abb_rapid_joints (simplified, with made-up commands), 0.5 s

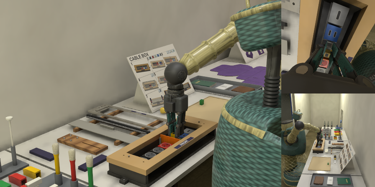R joints 138 30 61 131 123 66 -23, 479 -20 77, -1 0 -100, -96 -27 1, 18. Torso joints 366. Base. Camera -621 964 698, 77 -57 -30, -60 -80 -2
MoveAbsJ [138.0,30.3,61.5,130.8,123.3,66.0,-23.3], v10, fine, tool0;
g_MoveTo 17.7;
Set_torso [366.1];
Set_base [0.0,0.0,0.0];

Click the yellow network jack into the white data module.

MoveAbsJ [137.3,30.0,60.7,131.3,121.9,65.0,-22.7], v30, fine, tool0;
g_MoveTo 0.0;
Set_base [0.1,0.0,0.0];
